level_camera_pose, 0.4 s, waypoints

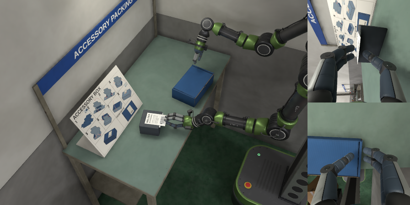R 199 1297 1440, -12 99 6, 44 0 90, 21, tips 0 -20 145, 12 19 147, -12 19 147. L 8 1363 1024, -98 6 20, 6 100 -1, 19, tips 0 18 146, 12 -18 147, -12 -18 147. Base. Camera 2259, -4 76 65, 100 5 0
R550824610488599506544500590021t500500500i500500500m500500500 L502841506402506520506600499019t500500500i500500500m500500500 B500500500

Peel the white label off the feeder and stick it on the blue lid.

R550824610488599506544500590022t500501500i500499500 L499841507402507520506600499005t500492500i500508500m500508500
